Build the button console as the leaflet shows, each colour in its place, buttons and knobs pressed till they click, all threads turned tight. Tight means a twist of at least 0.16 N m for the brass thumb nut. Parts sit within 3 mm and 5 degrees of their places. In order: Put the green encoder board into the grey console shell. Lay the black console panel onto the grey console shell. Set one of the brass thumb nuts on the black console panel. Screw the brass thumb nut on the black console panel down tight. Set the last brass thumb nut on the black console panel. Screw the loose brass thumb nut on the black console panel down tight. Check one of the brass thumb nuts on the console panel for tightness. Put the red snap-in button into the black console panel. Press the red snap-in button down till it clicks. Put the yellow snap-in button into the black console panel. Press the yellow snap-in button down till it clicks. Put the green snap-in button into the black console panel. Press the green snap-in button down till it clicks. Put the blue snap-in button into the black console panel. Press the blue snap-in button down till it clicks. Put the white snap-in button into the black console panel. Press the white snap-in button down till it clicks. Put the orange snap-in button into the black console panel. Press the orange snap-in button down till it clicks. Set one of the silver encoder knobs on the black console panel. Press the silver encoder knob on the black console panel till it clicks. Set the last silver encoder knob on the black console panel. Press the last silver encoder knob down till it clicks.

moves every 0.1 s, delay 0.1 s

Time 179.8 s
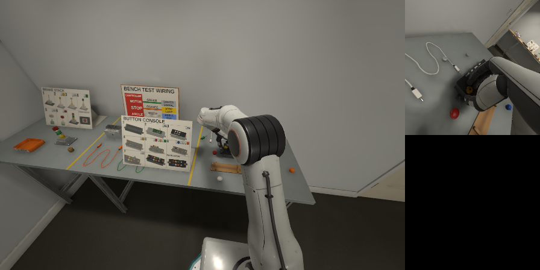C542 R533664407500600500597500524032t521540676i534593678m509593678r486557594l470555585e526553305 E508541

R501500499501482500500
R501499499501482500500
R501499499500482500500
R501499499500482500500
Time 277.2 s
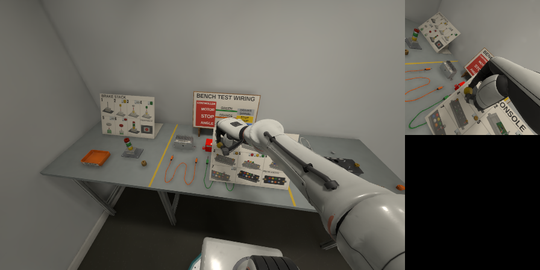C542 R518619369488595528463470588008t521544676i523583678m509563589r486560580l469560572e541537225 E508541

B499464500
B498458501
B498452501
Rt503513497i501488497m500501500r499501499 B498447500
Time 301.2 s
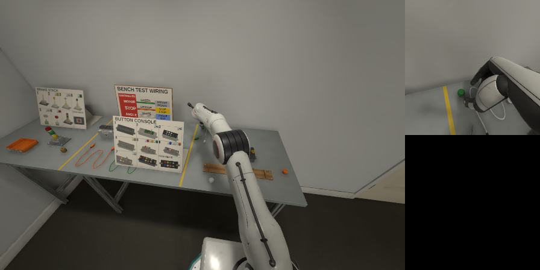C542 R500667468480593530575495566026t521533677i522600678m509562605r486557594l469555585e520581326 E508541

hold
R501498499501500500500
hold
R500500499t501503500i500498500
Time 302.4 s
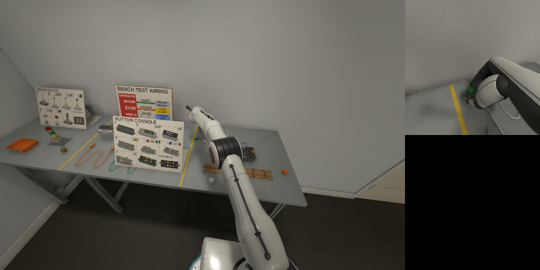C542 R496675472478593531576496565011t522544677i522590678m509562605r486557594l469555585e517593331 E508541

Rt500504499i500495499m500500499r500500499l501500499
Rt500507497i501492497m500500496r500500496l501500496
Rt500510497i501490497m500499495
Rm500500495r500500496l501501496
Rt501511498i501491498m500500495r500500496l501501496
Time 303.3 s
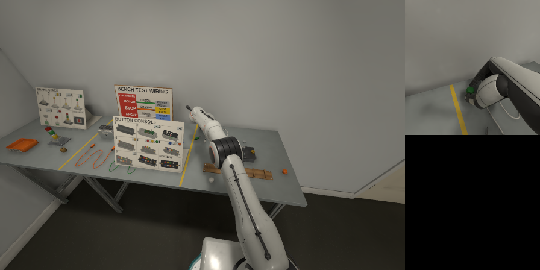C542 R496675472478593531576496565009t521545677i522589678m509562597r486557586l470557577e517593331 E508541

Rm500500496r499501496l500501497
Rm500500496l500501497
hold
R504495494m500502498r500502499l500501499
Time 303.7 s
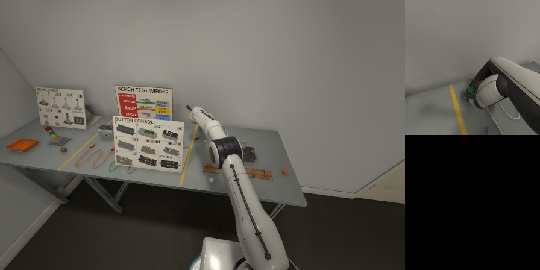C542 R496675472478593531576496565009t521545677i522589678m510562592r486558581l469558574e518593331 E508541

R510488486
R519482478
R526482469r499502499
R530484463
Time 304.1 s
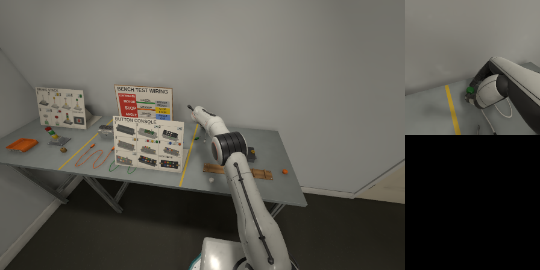C542 R501671467478592531576496565010t521545677i522589678m510564589r486560580l469559573e520582327 E508541

R533484460
R534485459499500499500
R534487459
R534489460
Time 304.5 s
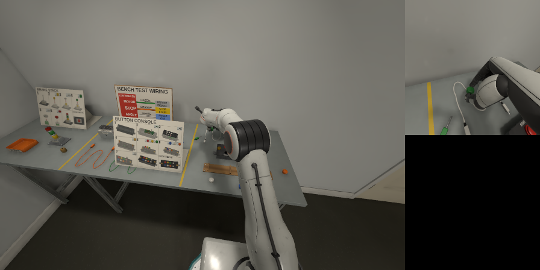C542 R514664451478592532576495565010t521545677i522589678m510564589r485561580l469559572e527562314 E508541

R534489459
R534489459
R534491459
R534493460
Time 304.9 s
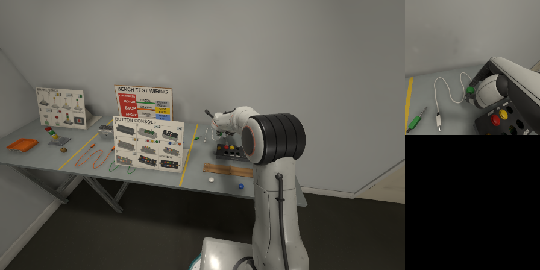C542 R529659434479592532576495565010t521545677i522589678m510564589r485561580l469559572e534549300 E508541

R535494459
R534495460
R531499463
R526503470
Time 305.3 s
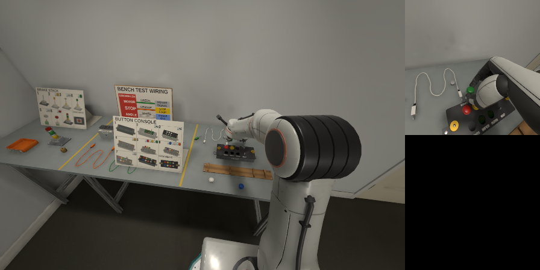C542 R544656416478592532576495565010t521545677i522589678m510564589r485561580l469559572e540541286 E508541

R519508478
R510510487
R504506494
hold
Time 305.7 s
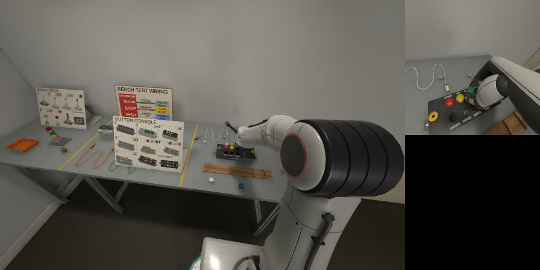C542 R552659407478592531576496565010t521545677i522589678m510564589r485561580l469559572e542538280 E508541

hold
R500500500
R501502500500499500500
R501507500
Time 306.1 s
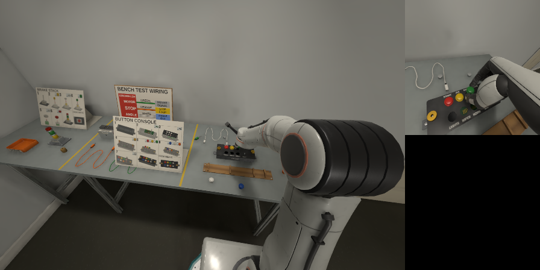C542 R553659406479593531576496565010t521545677i522589678m510564589r485561580l469559572e542538281 E508541

R501511500
R501512500500500500500
R501508499
R500503499
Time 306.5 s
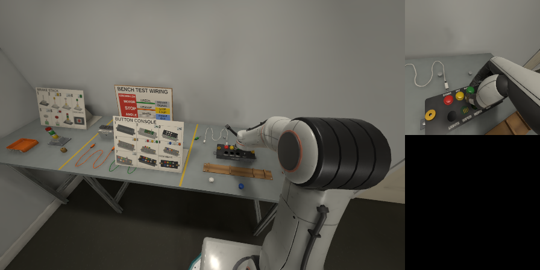C542 R553664407478593530575496566010t521545677i522589678m510564589r485561580l469559572e543540284 E508541

hold
hold
Rt500505498i501493498
R500502499t500501500i500499500
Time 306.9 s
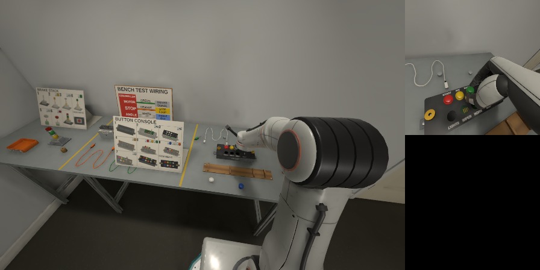C542 R553664407478593531575496566010t522546677i522589678m510564589r485561580l469559572e543540284 E508541

R500501499t500499500i500501500
Rt500498501i500501500
R499500499t500497500i500501499
R499499499t500496500i500502499
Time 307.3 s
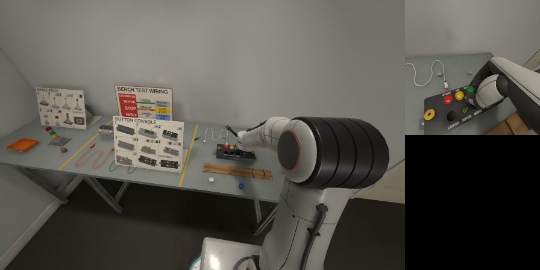C542 R553664407478593531575496566011t523545677i521592679m510564589r485561580l469559572e543540284 E508541

R500495500t499493500i500503500m500498504r500498503l501498503
R501490500t498493500m500499505r501496505l501497504
R504487502t499496500i500501500m499498510r500497509l501497508
R508489505t499500500i500499500m499500507r500499506l500499505
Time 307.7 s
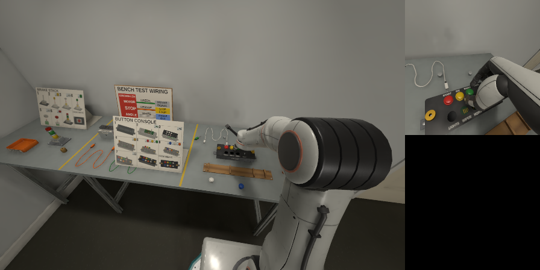C542 R553662407478593531575496566018t522539677i521595678m510562593r486559583l469557575e542539283 E508541

R512495510r500500504l500499503
R513501511m500500503r500500503l501500502
R509507506m500500503r500500503l501500502
R503510501m500500503r500500503l501500502
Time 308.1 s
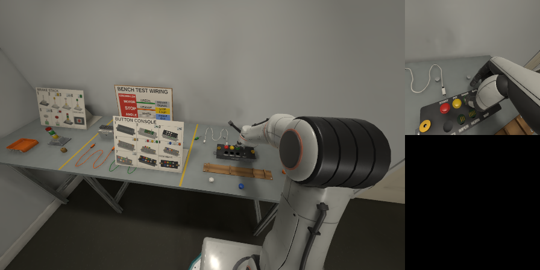C542 R557661411478593530575496566018t521539677i522595678m509562600r486557589l469556581e544540285 E508541

R501514498m500500503r500500503l500500503
R500516498m500500503
R500516499t495498501m500500503
hold
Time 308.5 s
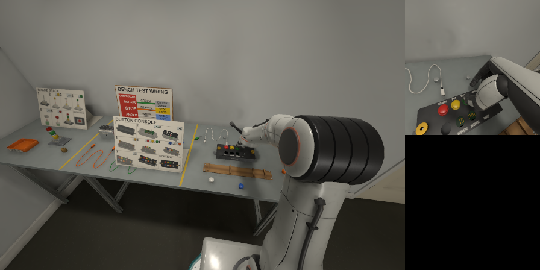C542 R558662412477592531575496566015t526542676i522595678m509561604r486557593l469556584e544541287 E508541

R499515501t492496502l501500500
Rt491495502
R499513501t490491502i500503500
R499505501t489487501i500505499
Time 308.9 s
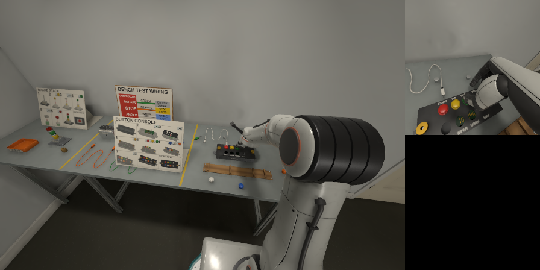C542 R558662412476592531575497566015t526542676i522594678m509561605r486557594l470556584e545541287 E508541

R499495499499501497500t488486501i500504500
R497488488499505497500t488485501
R495484473500510498500t494491500
R493487462500514499500t504502500
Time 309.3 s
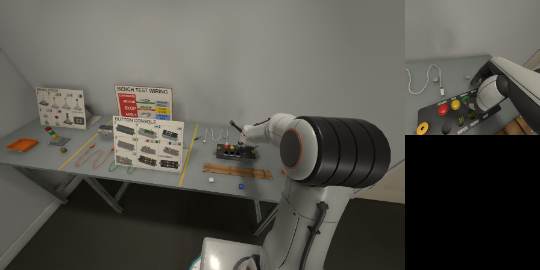C542 R558660409479593530577497564029t515530677i522599678m509562606r486557594l470556584e543539283 E508541

R492496455499516499500t507505500
R491502453498516499500t506505500
R491505453497517500500
R492507454497517500500
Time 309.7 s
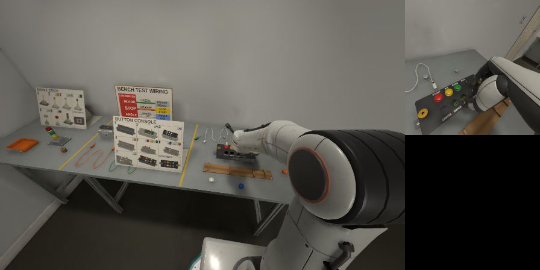C542 R555657392488593534590496544027t520532677i522599678m509562606r486557594l470556584e540535270 E508541

R492508453497517500500
R492508454497517500500t500501500
R491509455497517500500
R491510455497516500500
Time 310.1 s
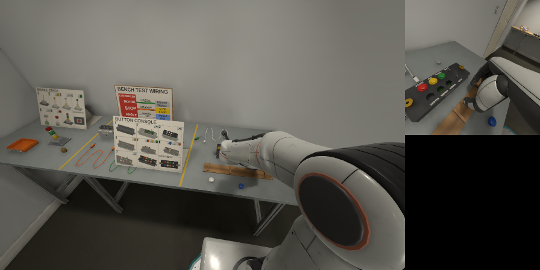C542 R553660372497594534598496519026t521533677i522599678m509562606r486557594l470556584e539534263 E508541

R492511455497516501500
R493510458497516501500
R494509463498514500500
R495507471498511500500
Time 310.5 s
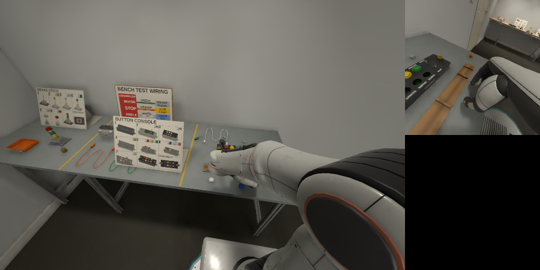C542 R550664352506595531600496494026t521534677i522599678m509562606r486557594l470556584e538534260 E508541

R497506479498508501500
R499503488498504501500
hold
hold
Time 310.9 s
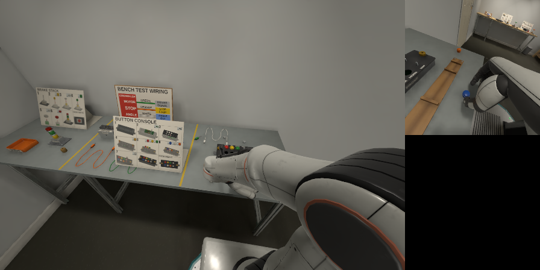C542 R549667343510595529598495483026t521534677i522599678m509562606r486557594l470556584e538534260 E508541

hold
hold
hold
R500501500
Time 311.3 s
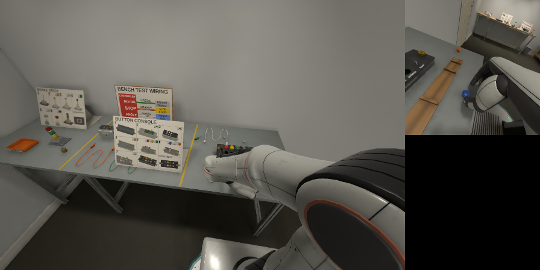C542 R549667343509595528598496483026t521534677i522599678m509562606r486557594l470556584e538534259 E508541

hold
hold
hold
R501508502t500506500i499494500
R502517504500501500500
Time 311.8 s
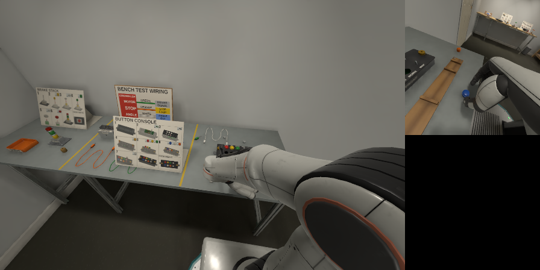C542 R548667343509595528598496483026t521534677i522599678m509562606r486557594l470556584e537534260 E508541

R502518505t500506500i500493500
R502514504t500505500i501493500
R502508502t500505500i501493500
Rt500505500i500493500
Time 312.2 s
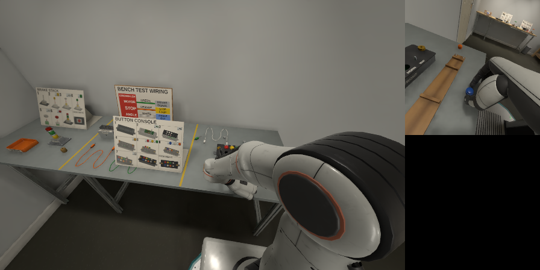C542 R549674345510595528598495482015t521541677i522591679m509561606r486557594l470556584e534535268 E508541

Rt500501499i500497499
Rt501505498i501494498m500500499r500500499l500500499
R501502499500500500500t501509497i501491497m500500496r500500496l500500496
R501501499t501512497i501490497m500499495l501501496
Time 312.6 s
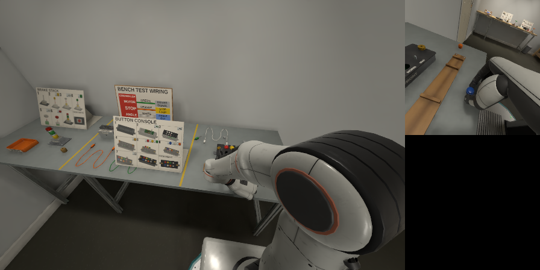C542 R549674345509595528598496482012t521542677i522587678m509562606r486557593l470556584e534535268 E508541

Rt501511498m500500495r500500496l501501496
Rm500500495r500500496l501501496
R501499500m500500495r500500496
R499491505m500500496r500501496l500501497
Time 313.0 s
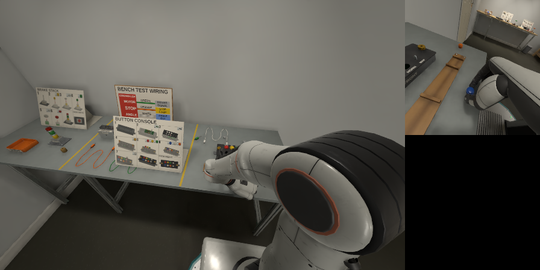C542 R549674345509595529598496482010t521543676i522586678m509562599r486557588l470557579e534535268 E508541

R497482513t500509498i501492498m500500496r500501496l500501497
R494477525500499500500t500506499i501495499m500500496r500501496l500501497
R491478536t500505499m500501497r499501498
R490482541500499500500i501496499r499502499
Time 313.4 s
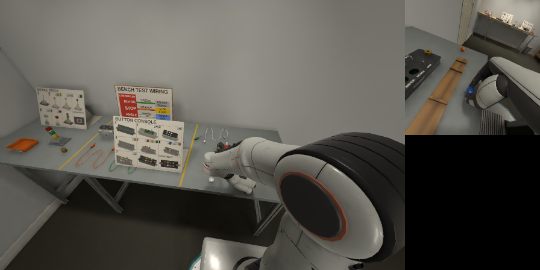C542 R547668351509595529598496482011t521543677i522587678m510562594r486558583l470558575e535535267 E508541

R489485543501498500500t501506498i501494498r499501500l500500501
R489486544t501507498r500501500
R489488543501498500500t501508498i501492498m500500499r500501499l500500499
R489490545t501509498m500501498r500501498l501501498
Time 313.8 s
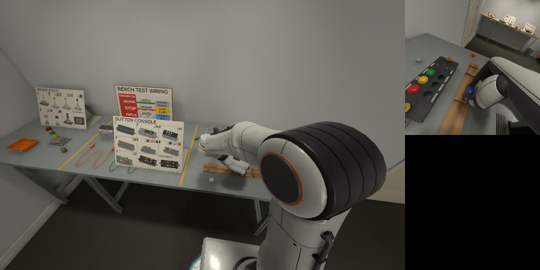C542 R542661370508596528599496484011t521543676i522587678m510563592r486559582l469558575e532538276 E508541

R489493545501498500500t501510498i501491498m500501497
R490496541i501490497r500501498l500501499
R491498535
R493502527502499500500
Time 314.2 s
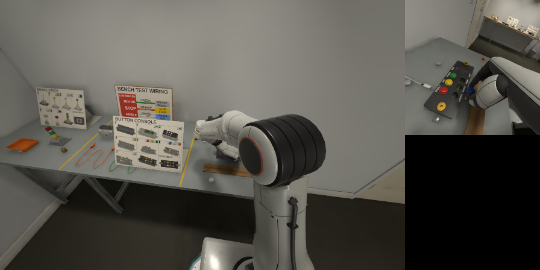C542 R537658389508596528599496486011t521543676i522587678m510564590r486560580l469559573e528543289 E508541

R496505518501498500500
R499503508
R500500501
Rt501509498i501492498
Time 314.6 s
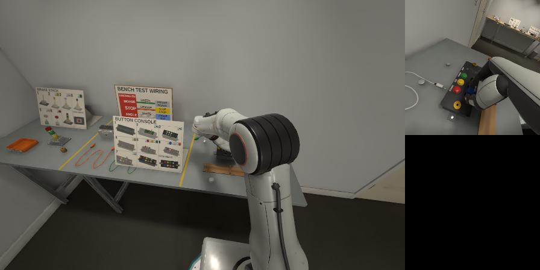C542 R534660398508596528599496488011t521543677i522587678m510564589r486561580l468560573e526547296 E508541

R501499499501500500500t501506499i500495499
R501500499501500500500t501505499i500496499m499499502r500499502l501499502
R500505499m499499504r500499503
R499509499l501498503
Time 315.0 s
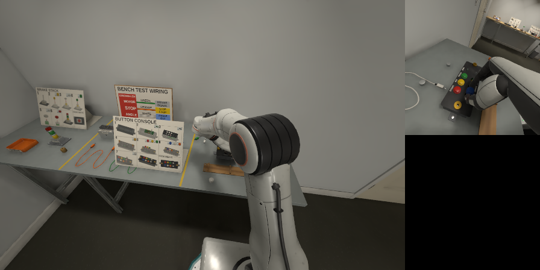C542 R534660398508595529599496488012t521543677i522587679m509564590r486561580l469559573e525547295 E508541

R500510499501500500500m500500503r500499502
R501508499
R501504499
Ri501494498m500500501
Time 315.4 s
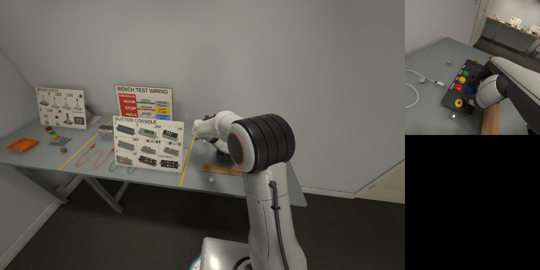C542 R534664398508595530599496488011t521543676i522588679m509563594r486559584l469557576e525548297 E508541

R501502499i501492498
Rt500506499m500500499r499501498l501501499
Rt500505499i501493498m500501498
Rt500502500i500498500m500500499r500500499l500500499
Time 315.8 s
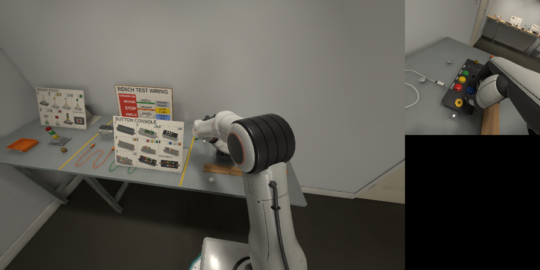C542 R534664399507595530599496488010t521544676i522588678m509562594r486559583l469558576e525548297 E508541

R501501498t500499500i500501500m500500501r501499501l500499501
R501500498t500498500i500501500
Rt500497500i500501499r500500501
R501499499t499496500i499502499
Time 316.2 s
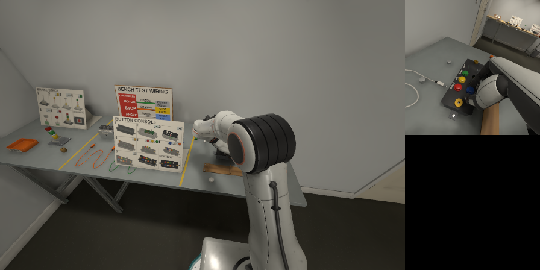C542 R534664398507595530599496488012t522543676i522590679m509563594r486559583l469557576e525548297 E508541

R501498499t499495500i499504500
R501494499t499495500
R501489499i500502500
R505488499t500501500i500501500m500500503r500499503l500500502
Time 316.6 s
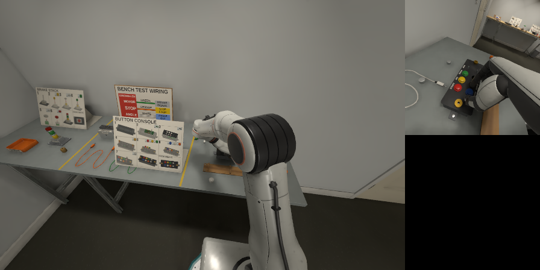C542 R534663398508595530599496488019t521538676i521593678m509563594r486559584l469557576e525548296 E508541

R510490498r500500505l500500504
R515495497m500500503r500500505l500500504
R517501496m500500503r499501505l500500504
R511507497500500500500r500500503
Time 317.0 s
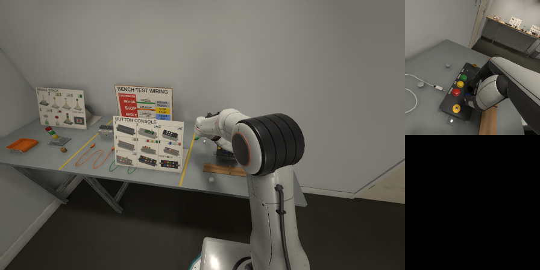C542 R537660398508595530599496488019t521539676i521594678m509563597r486559588l469557579e527546294 E508541

R504511498m499500503r500500503l501500502
R501513499m499500503r500499502l501500502
R501516498t499498501m500500503l501499501
R502516497t497496502m500500503r500499501l501499501
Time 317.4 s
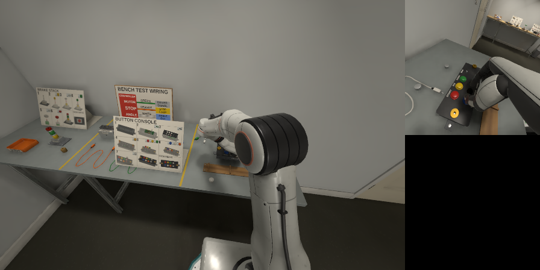C542 R540662398507595531599497488015t524543675i521595678m509562600r486558592l469557583e528546295 E508541

Rt495493503m500500503r500499501l501499501
Rt493492503m500500503
Rt492490503m500500503
R502513499t491487502i500501500
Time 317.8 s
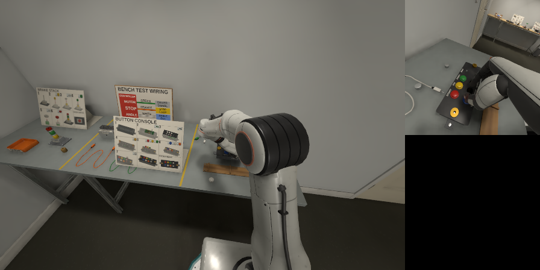C542 R540662398505595532599498488012t526545676i521595678m509562604r486557594l470556584e528546295 E508541

R502504499t491482502i500504500
R500496497t490480501
R491493485499495498500t490480501
R482495472500490498500t498494500
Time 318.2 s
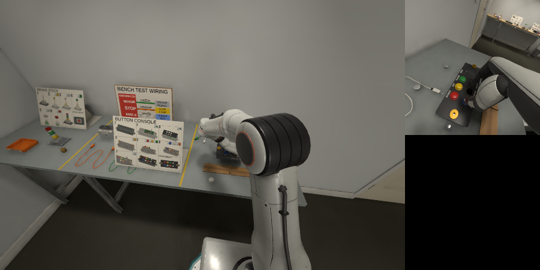C542 R540661397506595530599498488026t519532677i522598678m509562606r486557594l470556584e528545294 E508541

R477498462500487499500t504506500
R475502458500486500500t506509499
R474504457500485500500t504507499
R474505457500485500500
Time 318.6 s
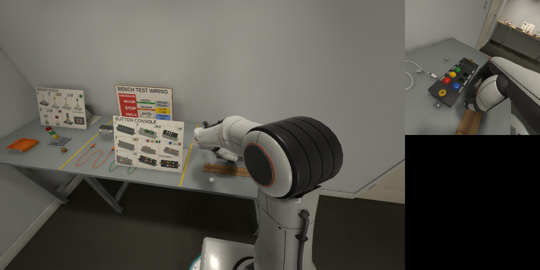C542 R530660383502595531600496506029t520530677i522598678m509562606r486557594l470556584e529539280 E508541

R474506457499486500500
R475507459499486500500
R476507462499486501500
R479508466499488501500
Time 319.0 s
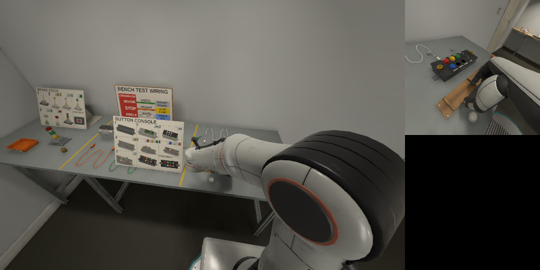C542 R519663364496595532596494528026t521533676i522598678m509562606r486557594l470556584e532535266 E508541

R484508474499491501500
R489507483499494501500
R495504491499497501500
hold
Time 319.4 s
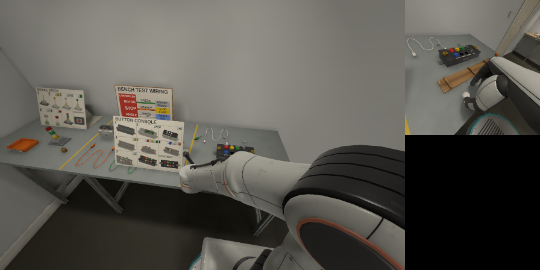C542 R511666352492595531591495541026t521533676i522598678m509562606r486557594l470556584e534534260 E508541

hold
hold
R500508503499499501500t500502500i500496499
R500517505498499501500t500504500i500493499
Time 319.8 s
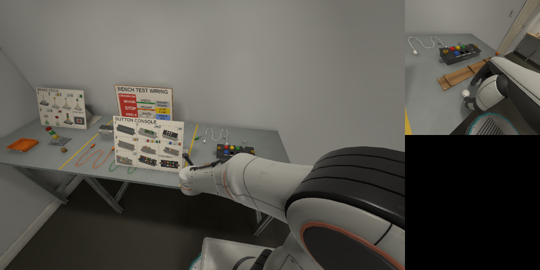C542 R511667352491595530591495542026t521533676i522598678m509562606r486557594l470556584e534534259 E508541

R500519505i500494500
R499514504t500504500
R500507501t500504500i500496500
R501501500t500504500i500495500
